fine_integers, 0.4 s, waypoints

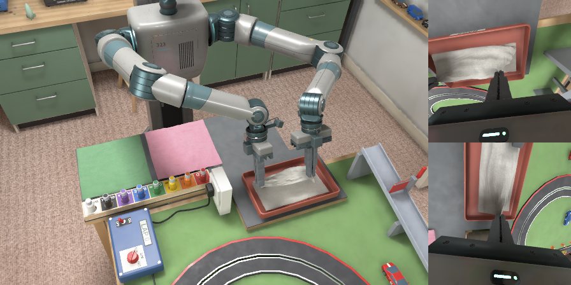R 725 120 88, 37 0 -93, 93 0 37, 2. L 744 306 82, 37 -1 -93, 1 100 0, 3. Camera 1376 -290 1130, -62 23 -75, 33 94 1
72518,12035,8758,20161,20057,3846,234,74361,30631,8186,86,27617,-73,265

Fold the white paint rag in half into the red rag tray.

74381,11968,6425,20144,20037,3890,12,76020,30589,5916,68,27597,-60,5
